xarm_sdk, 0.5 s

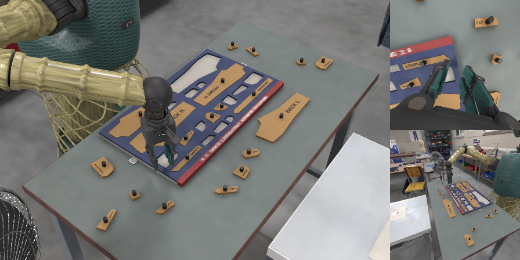R 661 -412 56, 0 1 -100, -55 -84 -1, 32. Base. Camera 1214 -1047 996, -40 58 -71, 83 56 -1
arm.set_servo_cartesian([660.9, -412.2, 55.8, -179.5, 0.3, -33.3])
arm.set_gripper_position(241)
base.move(0.0, 0.0, 0.0)

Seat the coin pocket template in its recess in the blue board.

arm.set_servo_cartesian([666.0, -510.8, 47.8, -179.9, -0.2, 0.9])
